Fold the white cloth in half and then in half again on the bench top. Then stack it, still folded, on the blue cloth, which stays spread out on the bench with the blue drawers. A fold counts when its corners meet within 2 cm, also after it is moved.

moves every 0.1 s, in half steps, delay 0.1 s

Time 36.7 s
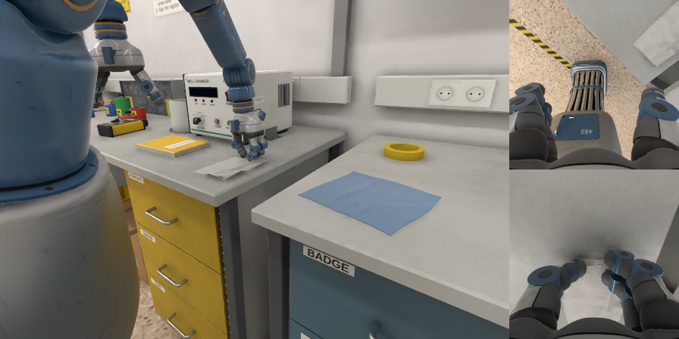C520 R493555444506600499574495433018t500480615i515520617m485520617e469454387 L429511406500600500600500509115t500572616i515429617m485429617e394413352

R500502498t500499501i500500501m500500501
R500504498t500498501m500501501
R500506500
R500508500
Rt500498501
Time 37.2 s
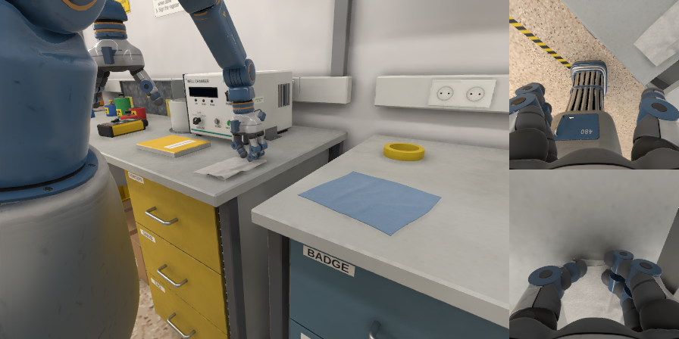C520 R493556444506600499574495433018t500480615i515521618m485521618e469454387 L428511406500600500600500509115t500572616i515429617m485429617e394413352

R502508498
Rt500490502i500505500m500506500
R504508496500498498500t500483501i500511499m500513499
R506508494t500478501i500513500m500517499
R506508494500498500500t500478500m500515499
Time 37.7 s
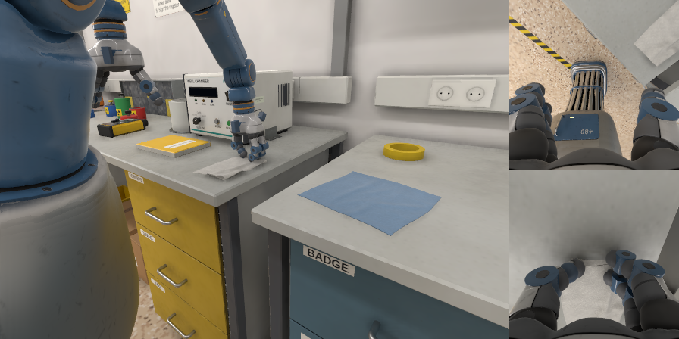C520 R494556444506600500575495434034t500472615i515527617m485529617e470454387 L429511406500600500600500509115t500572616i515429617m485429617e394413352

R506508492t500481500i500507500m500507500
R506508492500498500500t500486500m500501501
R504508494t500492501i500498500m500501501
R504508494498498500500t500504501i500495499m500498500
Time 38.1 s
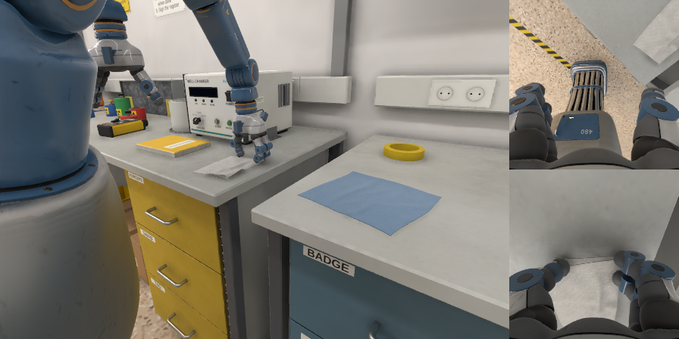C520 R495556443505600501576497435056t500456614i515533617m485535617e471452386 L429511406500600500600500509115t500572616i515429617m485429617e394413352

R504508494498498500500t500511500i500493498m500496499
R504508494t500513499i500493498m500495499
R504508494
Rt500507499i500496499m500496499
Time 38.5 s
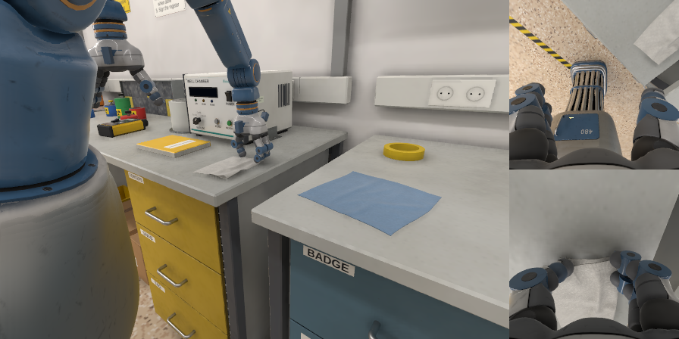C520 R496556442505600501577497436041t500466614i515527616m485532616e472452386 L428511406500600500600500509115t500572616i515429617m485429617e394413352

Rt500503500i500497500
Rt500501501i500499500m500499500
Rt500499502i500500501
Ri500501501m500501501
R504506494498498500500t500495502i500506502m500504501
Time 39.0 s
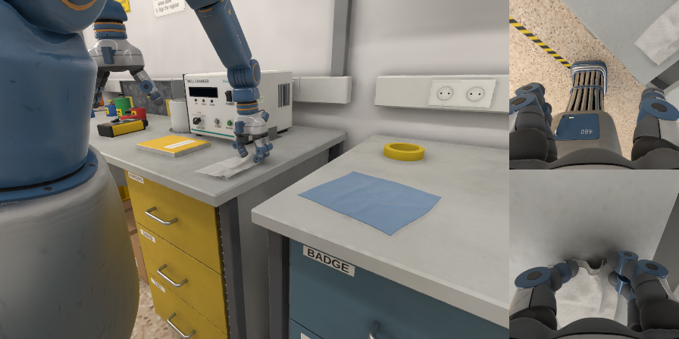C520 R496556442505600501577497436036t500469614i515525616m485530616e472452386 L428511406500600500600500509115t500572616i515429617m485429617e394413352

R506506492496498502500t500488502i500515502m500511502
R506506492t500484501i500520501m500515501
R506506492t500484501i500518500m500514500
R504506492498500500500t500485500
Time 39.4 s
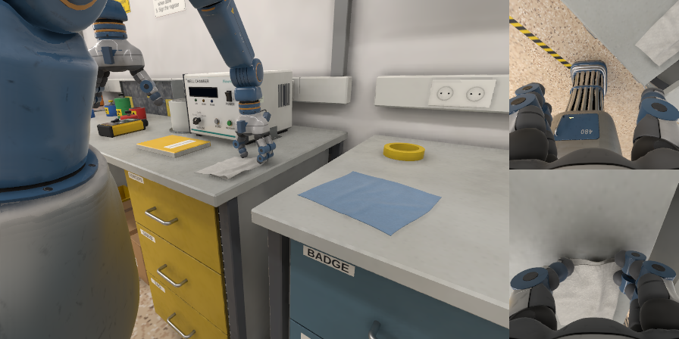C520 R497556441504600500577497436060t500459616i515540618m485541618e474452386 L429511406500600500600500509115t500572616i515429617m485429617e394413352

R504506492t500488500
R504506492t500491500
R504502494m500501500
R502490496
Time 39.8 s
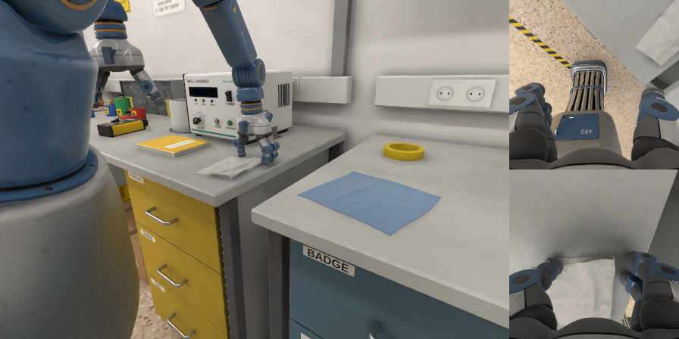C520 R498556440503600500577498436077t500447616i515546617m485547617e474451386 L429511406500600500600500509115t500572616i515429617m485429617e394413352

R500478498t500501500i500497500m500497500 L500500500
R498472500498494500500t500510500i500491500m500491500
R496476500500484500500t500512500i500488500m500488500
R492480504500468500500t500512500i500488500m500488500
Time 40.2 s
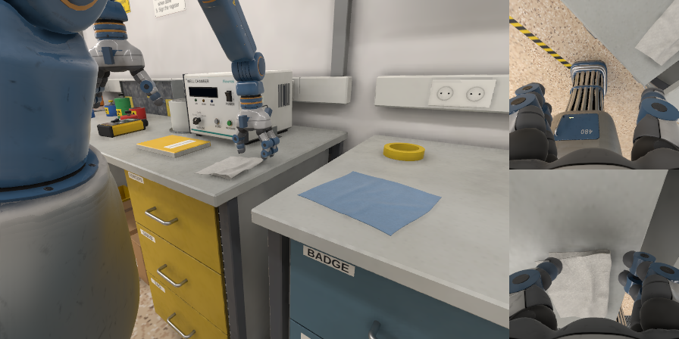C520 R498551440503600500581497441066t500453616i515541618m485541617e474448385 L429511406500600500600500509115t500572616i515429617m485429617e394413352

R486482507500454500500t500512500i500488500m500488500
R479484509500446502500t500512500i500488500m500488500
R475488511500446502500t500512500i500489500m500489500
R475490513500446500500t500512500i500494500m500495500
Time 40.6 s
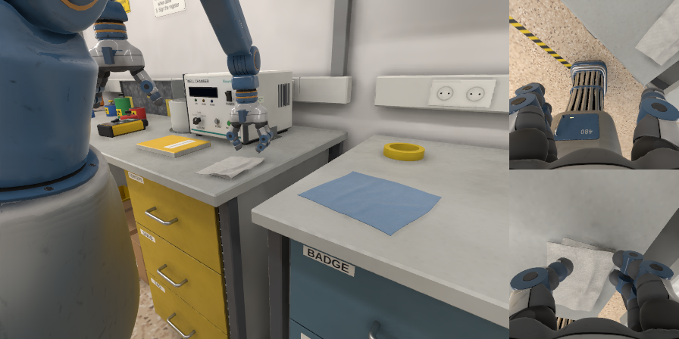C520 R494548442503600501597498475041t500465616i515529618m485529618e475445384 L429511406500600500600500509115t500572616i515429617m485429617e394413352

R471492512500446500500t500505500i500495500m500495500
R471494512498446502500t500505500
R473498510498448502500t500501499i500498499m500498499
R479500509500448502500t500504498i500496498m500496498
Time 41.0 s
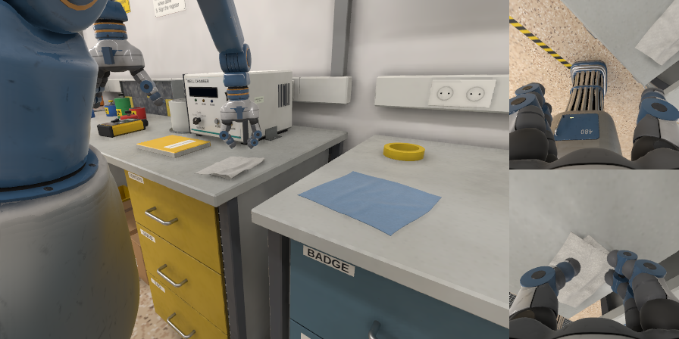C520 R488547445502600500599498515030t500472616i515525618m485525618e475446384 L429511406500600500600500509115t500572616i515429617m485429617e394413352

R481498509500446500500t500501500i500499500m500499500
R482498507500446500500t500503499i500497499m500497499
R484498505498450502500t500505499i500496499m500496499
R492498504498470502500t500507498i500494498m500495498
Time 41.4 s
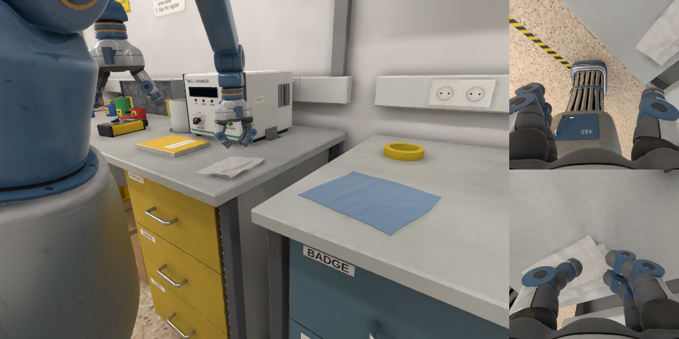C520 R484547447501600500585499553025t500475615i515522617m485522617e476447384 L428511406500600500600500509115t500572616i515429617m485429617e394413352

R498500502500490500500m500495498
Rt500498501i500503501m500503501
R500498498t500496502
R500500500500504500500
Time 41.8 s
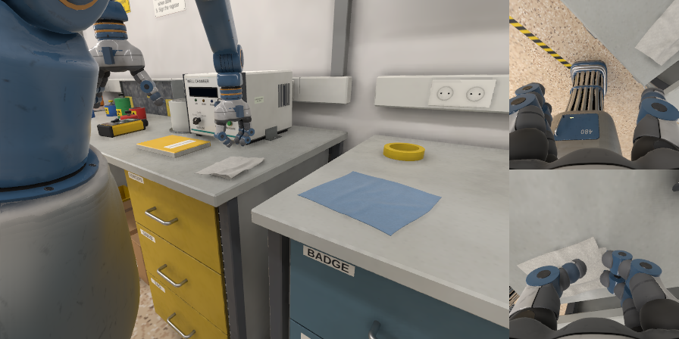C520 R484547447501600500582499557021t500477615i515520616m485521616e476447384 L429511406500600500600500509115t500572616i515429617m485429617e394413352

R502506506502514500500
R501512510502524502500
R501518512500530502500
R503522512500532500500
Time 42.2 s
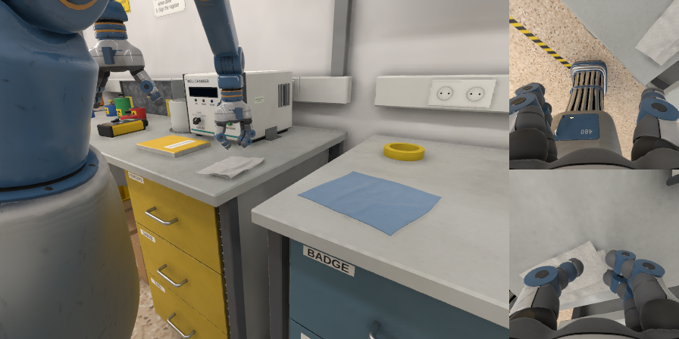C520 R484549449500600501590500543026t500475616i515523617m485523617e475451385 L429511406500600500600500509115t500572616i515429617m485429617e394413352

R501522510502532500500
R502520506502530502500
R502518502502524500500
R500514502502518500500
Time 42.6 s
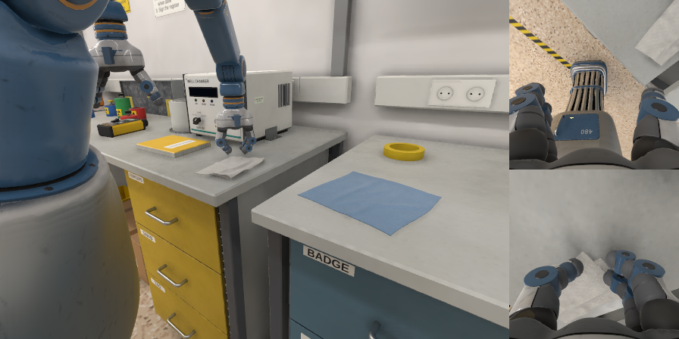C520 R485554451500600502597500522026t500475616i515523617m485523617e474455387 L429511406500600500600500509115t500572616i515429617m485429617e394413352

R498512500500510500500
R500510500
hold
hold
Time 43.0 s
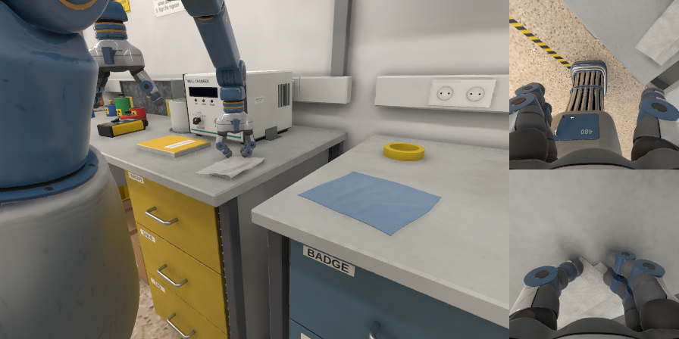C520 R484556451500600502598500518026t500475616i515523617m485523617e474457387 L429511406500600500600500509115t500572616i515429617m485429617e394413352

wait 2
R500504500
R500506500
R500508498
R500510498t500502500i500498500m500498500
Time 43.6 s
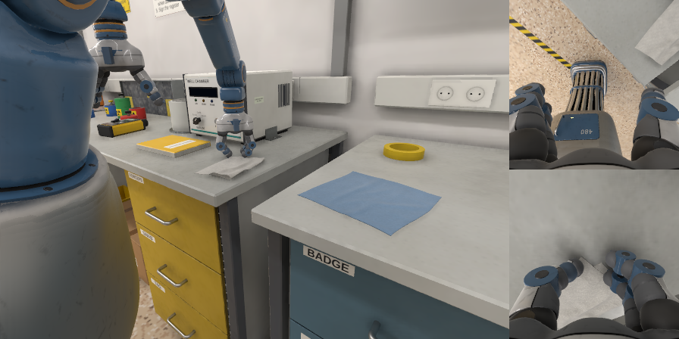C520 R484556451500600502598500518025t500475615i515523617m485523617e474458387 L428511406500600500600500509115t500572616i515429617m485429617e394413352

Rt500504500i500496500m500496500
hold
R502508498t500503501i500495500m500496501
Rt500503501i500495500m500497501
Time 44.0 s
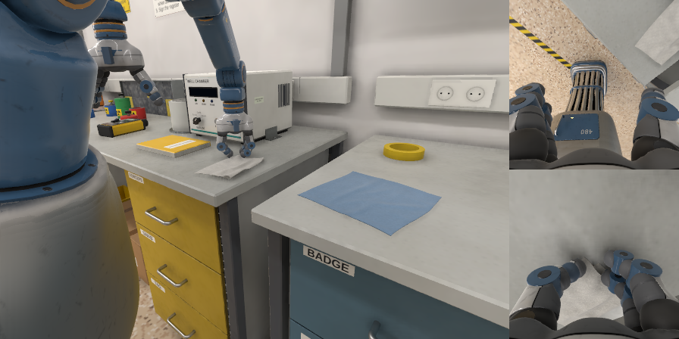C520 R484556451500600502598500518018t500479615i515520617m485519617e474458387 L428511406500600500600500509115t500572616i515429617m485429617e394413352

Rt500503501i500495500m500497501
R500510498t500504501m500496501
Rt500502499i500498499m500498499
Rt500504498i500495498m500496498
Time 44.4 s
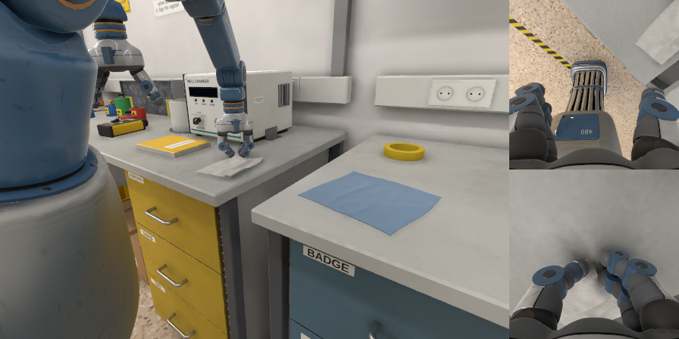C520 R484556451500600502598500518009t500484615i515516617m485515617e474458387 L428511406500600500600500509115t500572616i515429617m485429617e394413352

Rt500506497i500493497m500495498
R502506498m500496498
hold
R500504498
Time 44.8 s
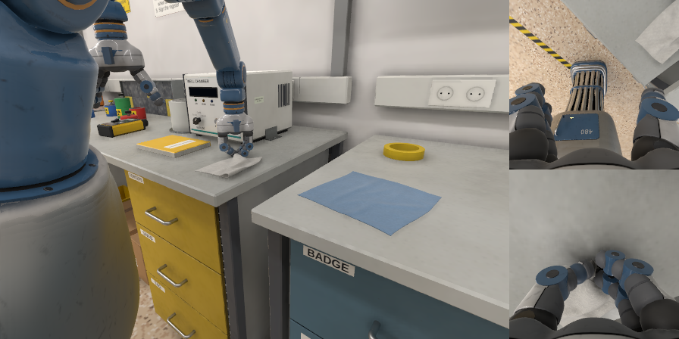C520 R484557451500600502598500518000t500490612i515509615m485510614e474458387 L429511406500600500600500509115t500572616i515429617m485429617e394413352

hold
Rt500499501i500501500m500500501
Rt500498501i500501501m500501501
R500504498i500502501
R500506498m500502501
R500508498t500497502
Ri500501501m500502502
R502508500t500498502
R506508502
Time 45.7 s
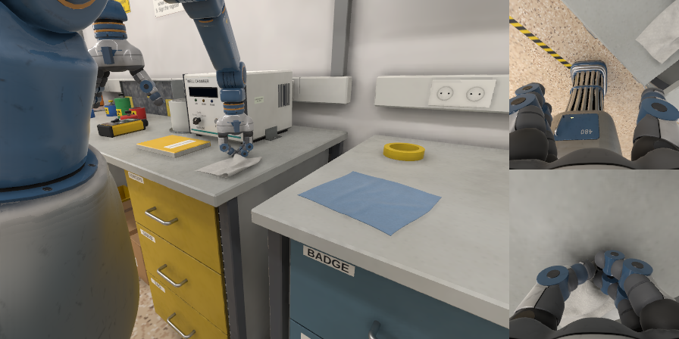C520 R485557451500600502598500518000t500489612i515510615m485510614e474459387 L428511406500600500600500509115t500572616i515429617m485429617e394413352

R512508505
R516508505
R518508505t500497502i500501501m500503502
R518508505i500502501
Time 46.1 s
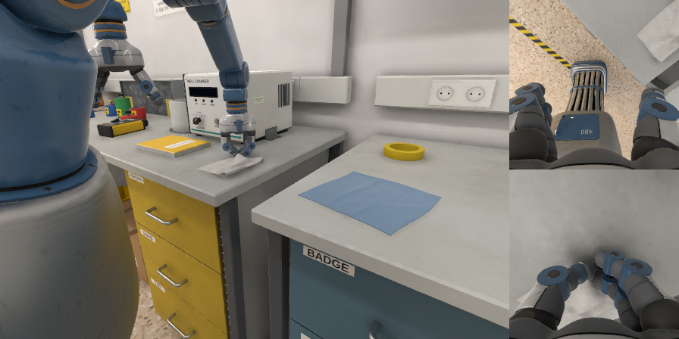C520 R487557452500600502598500518000t500489613i515511616m485510615e475461388 L428511406500600500600500509115t500572616i515429617m485429617e394413352

R518508507t500496502
R516508505m500504502
R510508503
Rt500497502
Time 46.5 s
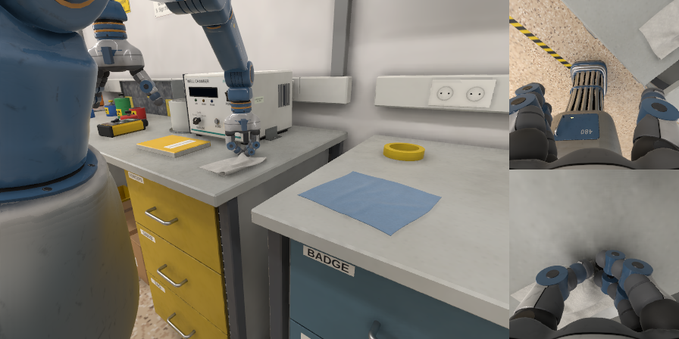C520 R490557454500600502598500518002t500487614i515512616m484511615e476463388 L428511406500600500600500509115t500572616i515429617m485429617e394413352

hold
Rt500498501m500502501
R502510498
R500508498500500494500
R500506498503500480500t500499501
R498504498506500470500i500499500m500501501
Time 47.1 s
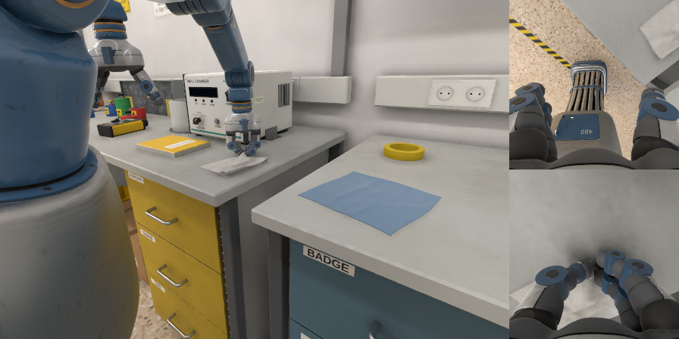C520 R490557454503600502598496518002t500487613i515512616m484511615e474461388 L429511406500600500600500509115t500572616i515429617m485429617e394413352

R496504496506500466500t500500501
R496502496506500466500
R498502496504500466500
R500494498503500474500t500497502
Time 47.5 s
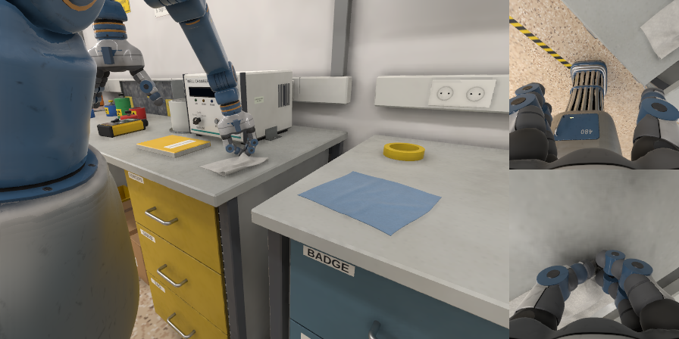C520 R489556454527596507595473517000t500489613i515511616m484513616e460459389 L428511406500600500600500509115t500572616i515429617m485429617e394413352

R498482500i500501500
R500470498500510500500t500494502i500504501m500503501
R498464496500528508500t500482504i500517503m500516503
R495464488499540514500t500473502i500527502m500528502
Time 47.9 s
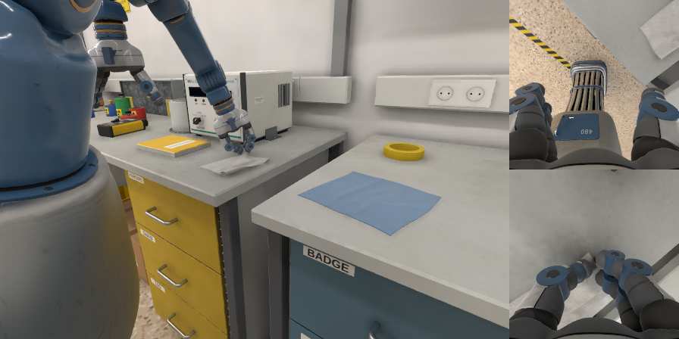C520 R489552453533594506593466512005t500485615i515513617m484513617e457456388 L429511406500600500600500509115t500572616i515429617m485429617e394413352

R489464477499544516500t500468501i500528501m500530501
R482468465501546516500
R477474451501546516500t500485498i500517498m500516498
R473480444503544516500i500511499
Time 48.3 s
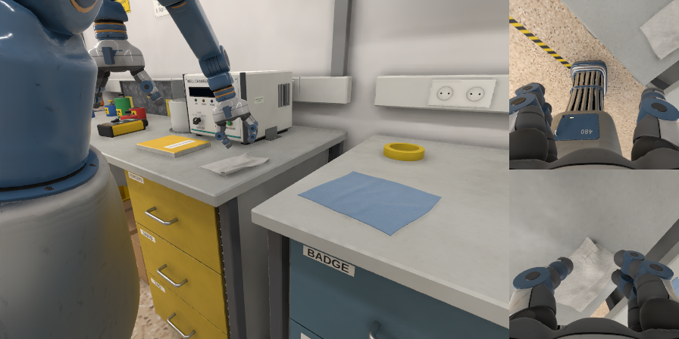C520 R486545447522597497595477479061t500456617i515538619m484540619e459447386 L429511406500600500600500509115t500572616i515429617m485429617e394413352

R473486442505544516500t500497499
R477492447505544516500
R481494455505544514500
R482496463507544514500
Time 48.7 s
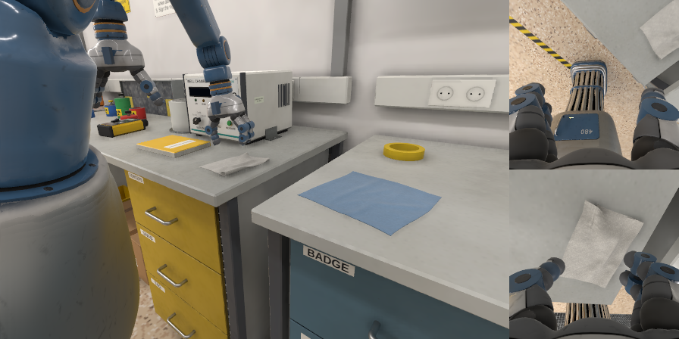C520 R481542436509599495585490448073t500451616i515547618m484547617e460437381 L429511406500600500600500509115t500572616i515429617m485429617e394413352

R486496469509544513500
R491498477507534510500
R497498490504516504500
hold
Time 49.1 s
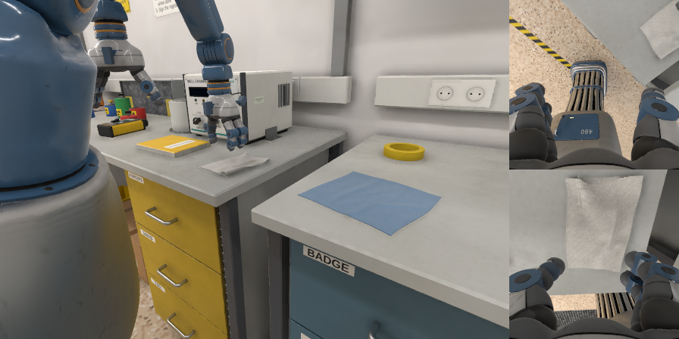C520 R478542430500600500567500426073t500451616i515547618m484547617e461432379 L429511406500600500600500509115t500572616i515429617m485429617e394413352

hold
hold
R487518489
R475538483498500500500
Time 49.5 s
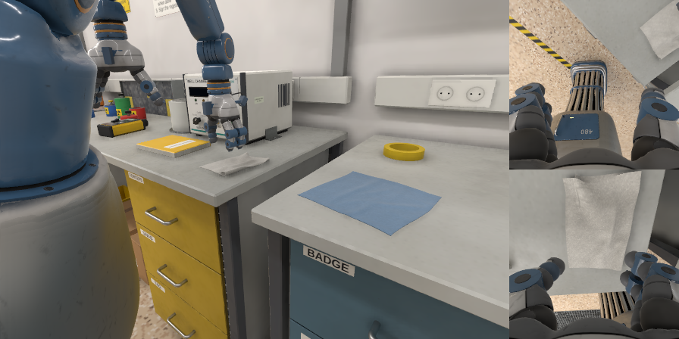C520 R478542430500600500567500426073t500451616i515547618m484547617e461432379 L429511406500600500600500509115t500572616i515429617m485429617e394413352

R473550484
R479552489498500500500
R490544493
R498532498
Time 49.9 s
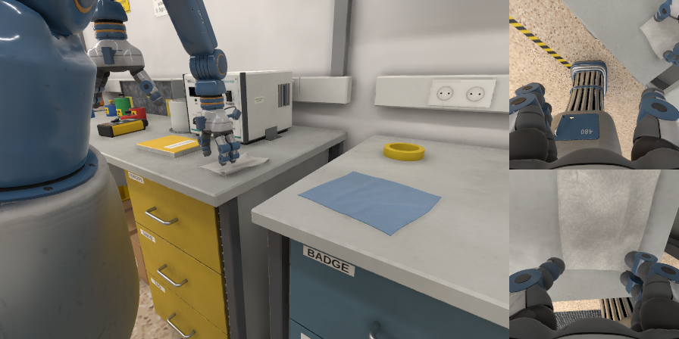C520 R473553427500600498567498426073t500451616i515547618m484547617e458438382 L428511406500600500600500509115t500572616i515429617m485429617e394413352

R500516498
hold
hold
hold
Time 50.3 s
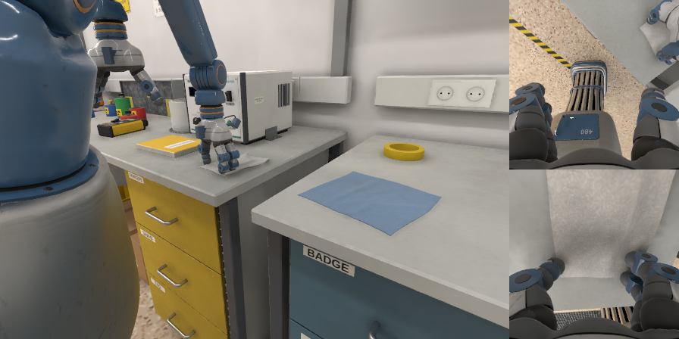C520 R473556427501600498567498426073t500451616i515547618m485547617e458440383 L429511406500600500600500509115t500572616i515429617m485429617e394413352

R500502500
R498504500i500501500
R498506500m501501501
R500506498
hold
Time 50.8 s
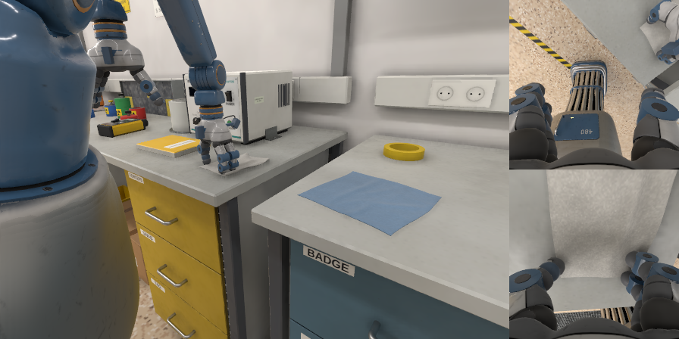C520 R472556427501600498567498426074t500451616i515548617m485548617e458440383 L428511406500600500600500509115t500572616i515429617m485429617e394413352

R502508496
R504508494t500505500i500495500m500495500
R509508490
R511508491m499495500
R509508490t500502500i500499500m500499500
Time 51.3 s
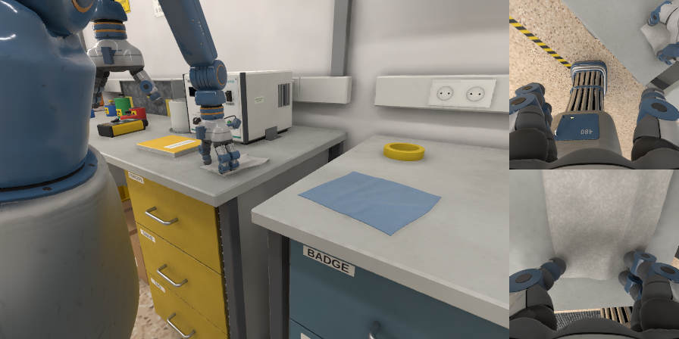C520 R473556426501600498567498426067t500454616i515544617m485543617e459439383 L428511406500600500600500509115t500572616i515429617m485429617e394413352

R509508490t500505500i500497500m500497500
R507508490t500509499i500494500m500495500
R506508492t500510499m500494500
R504508494i500494500m500494500
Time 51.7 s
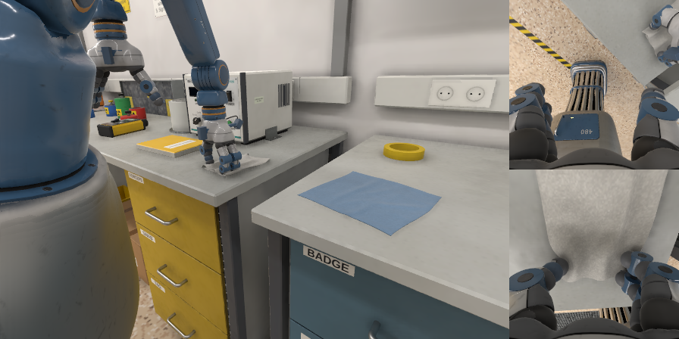C520 R475556424501600499567499426057t500459615i515540617m485539617e460439382 L428511406500600500600500509115t500572616i515429617m485429617e394413352

hold
hold
hold
hold
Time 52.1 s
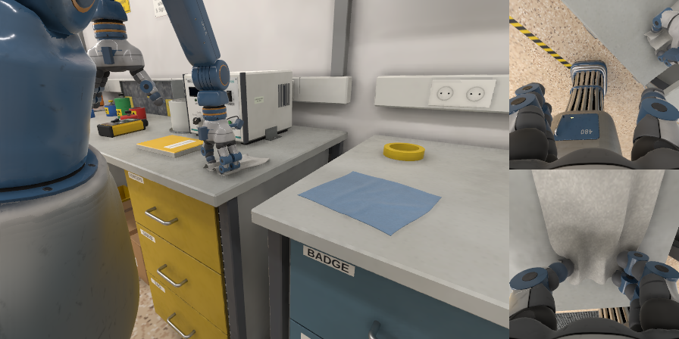C520 R475556424501600499567498426050t500463615i515536617m485535616e460439382 L428511406500600500600500509115t500572616i515429617m485429617e394413352

Rt500500501
R500506498496500498500m500500501
R498502500490500491500
R498500500485500487500
R498498500481500485500
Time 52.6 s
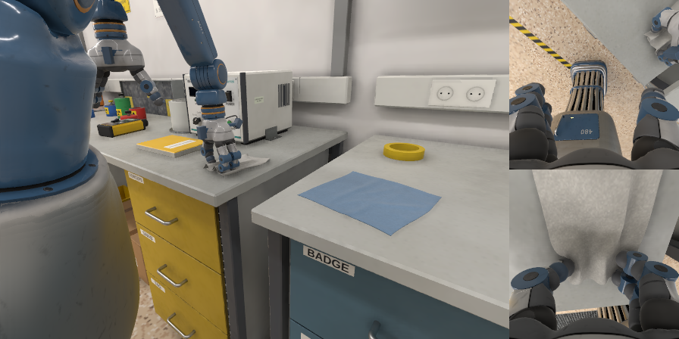C520 R474555425506600493567491426049t500464615i515536617m485535617e455441383 L429511406500600500600500509115t500572616i515429617m485429617e394413352

R498498500481500483500t500498500i500501500m500502500
R498498500483500485500t500492500i500506500m500507500
R500500498487500487500t500490500
R500502498t500490501m500505500
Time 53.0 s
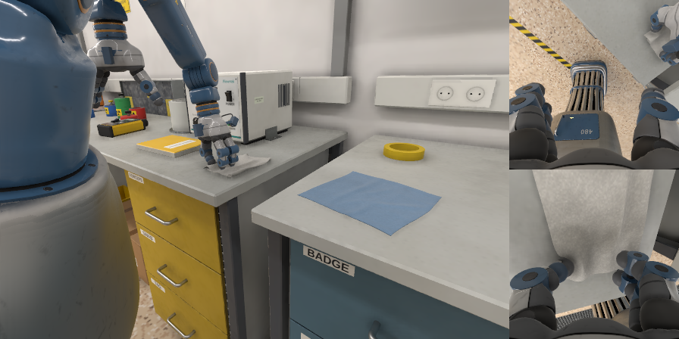C520 R474554425516597482565476428054t500462615i515539617m485539617e447446384 L429511406500600500600500509115t500572616i515429617m485429617e394413352

Rt500490501
Rt500490501
R500500500500500500500t500490501
Rt500490501
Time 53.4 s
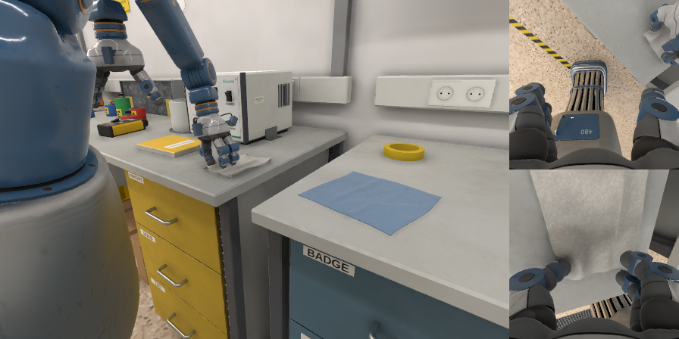C520 R474554425516597482565476428062t500457615i515541617m485541617e447445384 L429511406500600500600500509115t500572616i515429617m485429617e394413352

hold
Rt500494501
Rt500495501
R500502502i500501501m500502500 L500506500500494492500t500495500i500506500m500506500
R500496502i500501500 L500516498503486476500t500489500i500511500m500511500
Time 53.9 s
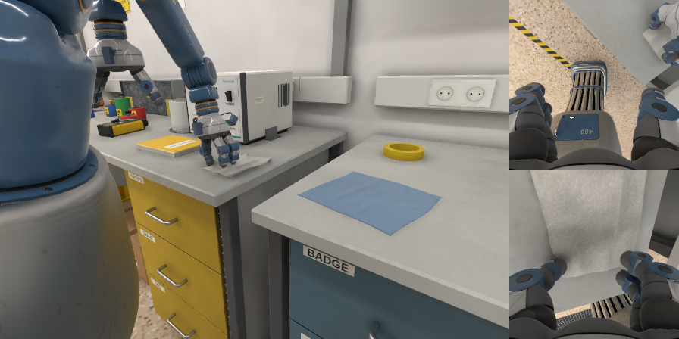C520 R474553425516597482565476428065t500454616i515541617m485541617e447445384 L429511406501600500600499510115t500572616i515429617m485429617e393413352

R500490500t500497500 L500526496506480464500t500488500i500512500m500512500
R500484500500498500500t500501500m500501500 L500534494506478460500t500489499i500510499m500510499
R504480500504498502500t500504499i500494500m500494500 L502538492508478460500t500490499i500510499m500510499
R506480500506498504500t500510499i500489500m500488500 L505542490510478463500t500489500i500511500m500511500
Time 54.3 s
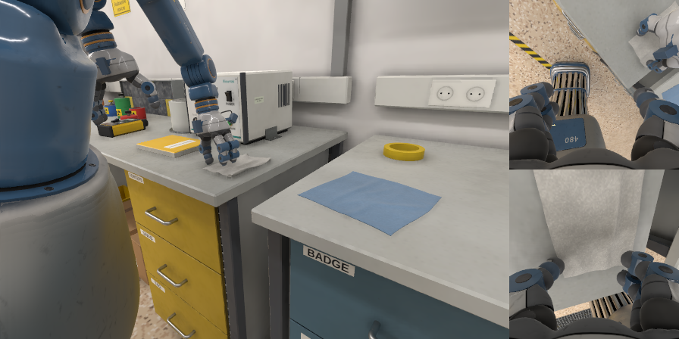C520 R474551425516597482566476429068t500451616i515542617m485542617e448442383 L429518405526596506593473524094t500559616i515443618m485443618e381413355

R510480503506498504500t500511499i500488500m500488500 L503546490512476463500t500488500i500512500m500512500
R512480505504496504500t500512500i500495500m500495500 L503552490514476463500t500488500i500512500m500512500
R516480507506496506500t500511500i500495500m500495500 L503556490516478465500t500488500i500512500m500512500
R520482507506496506500t500501500i500498500m500498500 L503558488518478465500t500488500i500512500m500512500
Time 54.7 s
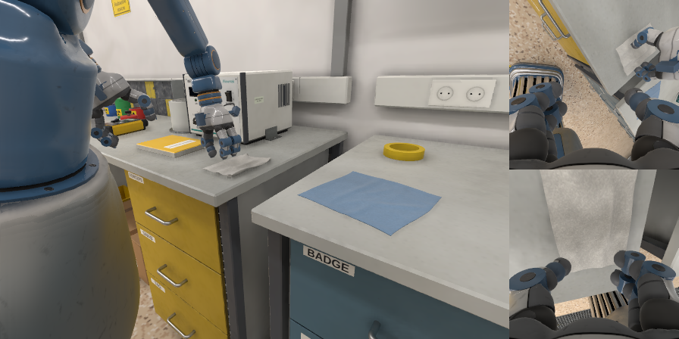C520 R476547426513598487568482429048t500462616i515533617m485533617e452438381 L430528403548585522577447535070t500547616i515455617m485455617e363423364

R524486507506498504500t500503499i500495499m500494499 L505558488520478465500t500488500i500512500m500512500e397622550
R522488509506498504500t500503500i500498500m500498500 L507558488520478465500t500497500i500503500m500503500
R522490509506496506500t500504499m500498499 L507556488522478465500t500490497i500509498m500509498
R522492507506496506500t500501500m500500501 L507552488524476467500t500496500i500504500m500504500
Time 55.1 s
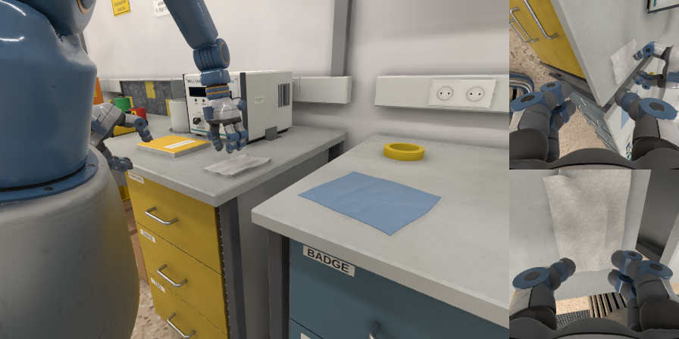C520 R481544428509599491570488430040t500466615i515529617m485529617e458436381 L430541401562566542555425537050t500537616i515464618m485464618e343452373

R520494507506496504500t500501500m500499500 L507548488524476467500t500492498i500506499m500506499
R518496507506496504500t500503499i500497499m500497499 L505546490526478469500t500500501i500500501m500500501
R516496507506498506500t500500501i500499500m500499500 L502542492528478470500t500496499i500504499m500504499
R516496505504498506500t500502499i500497499m500498499 L504536492528478472500t500502501i500499501m500499501e492640469
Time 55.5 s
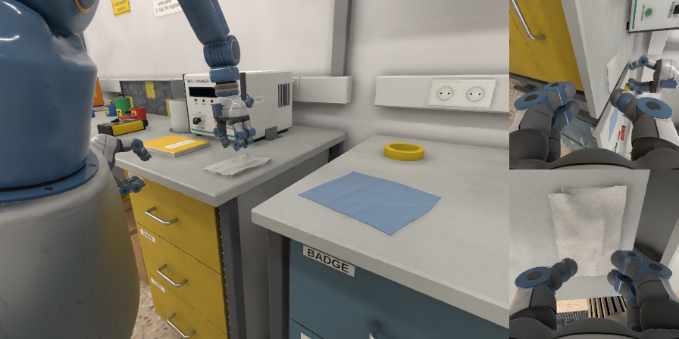C520 R485543430505600496573493432037t500469615i515529617m485528617e463434380 L432552399566541563530409528040t500531615i515469617m485469617e334487371

R514498503504496506500t500500501i500501501m500502501 L504530492521482479500
R512498503506496506500 L504524492511490491500
R510498503 L500518496504498498500
Ri500501500m500501500
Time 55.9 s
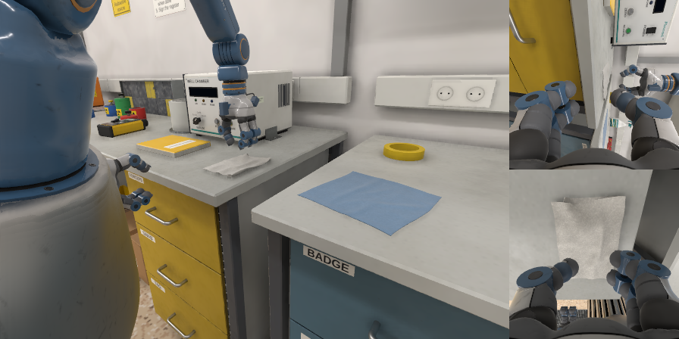C520 R488542431501600499575499433038t500469616i515529617m485529617e467434380 L432558397562524574515403519041t500532616i515468618m485468618e335502367

hold
hold
hold
hold
R494520496502500500500
